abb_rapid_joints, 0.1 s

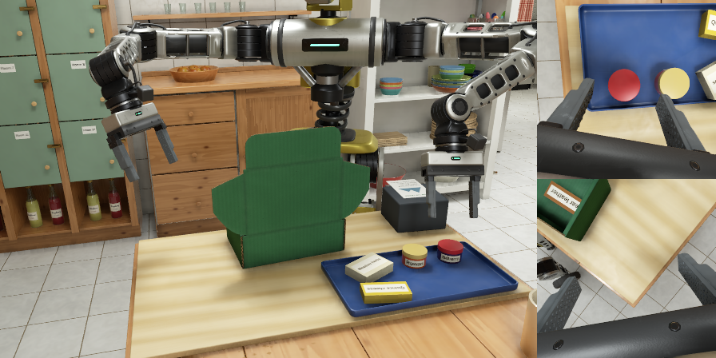R joints 96 57 -102 77 -64 72 -60, 527 -301 995, 10 39 -91, 97 -25 0, 110. L joints 99 66 -123 120 -126 58 77, 437 300 896, 40 7 -91, 18 -98 1, 71. Torso joints 442. Base. Camera 1350 137 1302, -91 -22 -36, -22 97 -3
T_ROB_R: MoveAbsJ [96.3,56.8,-101.8,77.0,-64.5,71.5,-60.0], vmax, fine, tool0;
T_ROB_R: g_MoveTo 110.0;
T_ROB_L: MoveAbsJ [98.7,66.4,-123.2,119.8,-125.5,58.0,76.8], vmax, fine, tool0;
T_ROB_L: g_MoveTo 71.0;
Set_torso [442.0];
Set_base [0.0,0.0,0.0];

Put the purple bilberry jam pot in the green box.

T_ROB_R: MoveAbsJ [96.3,56.6,-101.8,76.9,-64.4,71.5,-60.1], vmax, fine, tool0;
T_ROB_L: MoveAbsJ [96.7,65.2,-123.4,118.1,-127.0,56.6,77.7], vmax, fine, tool0;
Set_base [0.1,-0.1,0.0];
